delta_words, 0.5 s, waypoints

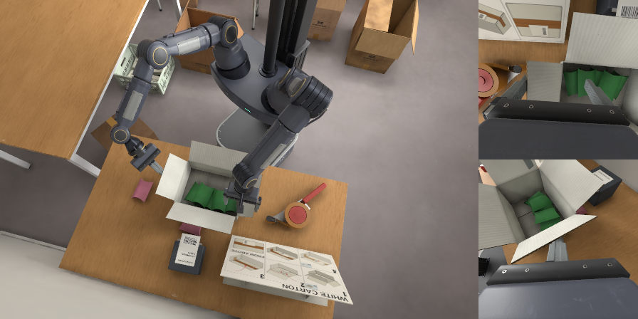R -318 1077 338, 57 67 -47, -64 0 -77, 0. L 0 1077 208, -6 97 -25, -97 0 24, 110. Base. Camera 1226, -1 94 35, 100 1 0

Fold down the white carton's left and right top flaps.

R right 48 up 26 near 12 ccw 1 open 1 L left 59 up 32 away 14 tipaway 0 B500500499
